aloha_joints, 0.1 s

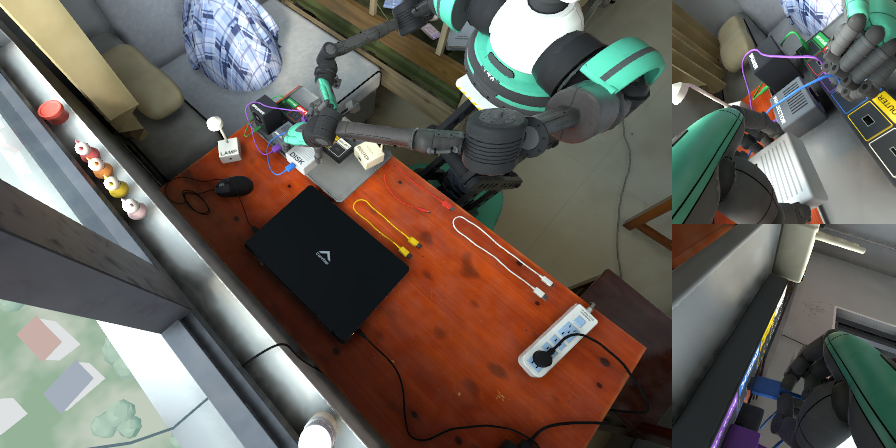R joints 0 44 4 108 106 -51 -139, 515 -238 67, 88 26 -40, -27 96 5, 0, tips 16 39 105, 19 53 108, 6 44 63, -11 43 56, -22 42 51. L joints 108 2 -115 61 -52 40 150, 574 -137 104, 2 2 -100, -27 96 1, 69, tips 15 -10 124, 21 -93 125, 4 -94 125, -13 -94 121, -28 -89 109. Torso joints 213. Base. Camera 758 409 878, -17 -37 -91, -88 48 -3
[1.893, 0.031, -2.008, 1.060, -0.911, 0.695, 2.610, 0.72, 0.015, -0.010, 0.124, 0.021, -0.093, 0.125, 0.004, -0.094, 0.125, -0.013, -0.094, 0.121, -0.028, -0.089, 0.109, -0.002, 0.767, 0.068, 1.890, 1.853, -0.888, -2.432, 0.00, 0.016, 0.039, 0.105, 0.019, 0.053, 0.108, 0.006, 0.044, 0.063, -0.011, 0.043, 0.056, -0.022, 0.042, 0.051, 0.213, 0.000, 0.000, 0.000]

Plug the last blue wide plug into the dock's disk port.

[1.892, 0.026, -2.007, 1.051, -0.910, 0.700, 2.607, 0.56, 0.020, -0.069, 0.100, 0.020, -0.056, 0.121, 0.003, -0.074, 0.122, -0.012, -0.085, 0.122, -0.028, -0.089, 0.109, 0.003, 0.756, 0.061, 1.865, 1.855, -0.896, -2.455, 0.00, 0.019, 0.047, 0.102, 0.021, 0.044, 0.103, 0.006, 0.044, 0.063, -0.011, 0.043, 0.056, -0.022, 0.042, 0.051, 0.213, 0.000, 0.000, 0.000]
